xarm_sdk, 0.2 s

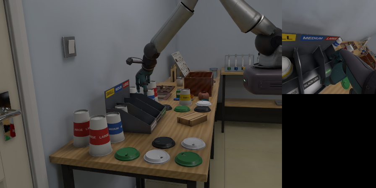R 629 -22 149, -1 -1 -100, 65 -76 1, 53, tips 15 0 125, 15 93 126, 6 43 74, -10 40 66, -21 39 59. Base. Camera 229 1168 427, 31 -92 -22, -95 -31 -5
arm.set_servo_cartesian([628.7, -22.1, 149.0, 179.7, 0.7, 40.2])
arm.set_gripper_position(472)
arm.move_thumb(15.3, 0.1, 124.6)
arm.move_index(14.9, 93.3, 125.6)
arm.move_middle(6.0, 43.4, 74.2)
arm.move_ring(-9.9, 40.5, 65.8)
arm.move_little(-21.2, 39.0, 59.4)
base.move(0.0, 0.0, 0.0)

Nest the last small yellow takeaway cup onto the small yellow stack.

arm.set_servo_cartesian([596.9, -86.7, 143.3, 179.7, 0.3, 40.2])
arm.set_gripper_position(476)
arm.move_thumb(15.4, 0.3, 124.5)
arm.move_index(15.0, 93.4, 125.5)
arm.move_middle(6.0, 43.4, 74.3)
arm.move_ring(-9.9, 40.5, 65.3)
arm.move_little(-21.7, 39.1, 58.7)
base.move(-0.1, 0.0, 0.0)
